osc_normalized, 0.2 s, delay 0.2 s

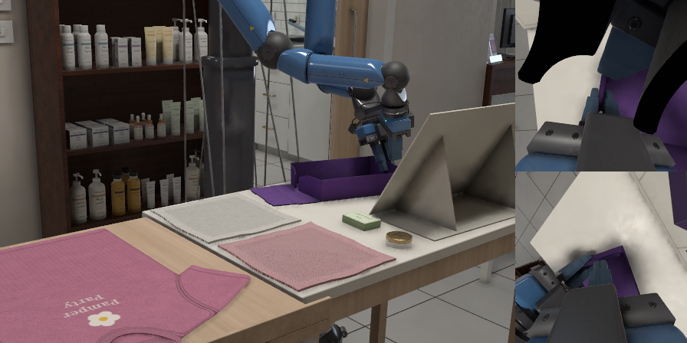R 493 140 875, -16 27 -95, 89 -37 -26, 0. L 447 160 830, 44 8 -90, -19 -97 -18, 14. Base. Camera 1690 -1089 1272, -80 53 -26, 55 84 2

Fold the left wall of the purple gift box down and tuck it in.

[0.002, 0.003, -0.033, 0.000, 0.000, 0.000, 0.89, 0.000, 0.000, 0.000, 0.000, 0.000, 0.000, 0.80, 0.000, 0.000, 0.000]
